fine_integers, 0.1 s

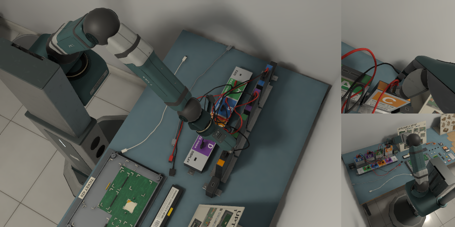R 66 -629 177, 14 -9 -99, -21 -98 6, 0, tips 13 38 124, 17 55 126, 7 45 62. Base. Camera -412 -782 1431, 35 28 -89, 49 -87 -7
6586,-62866,17724,30430,-3173,2234,0,1309,3827,12402,1734,5523,12582,666,4540,6235,0,0,0

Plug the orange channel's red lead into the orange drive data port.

6671,-62925,17588,30425,-3199,2224,0,1678,5148,11974,1885,4137,12053,667,4540,6223,10,0,1
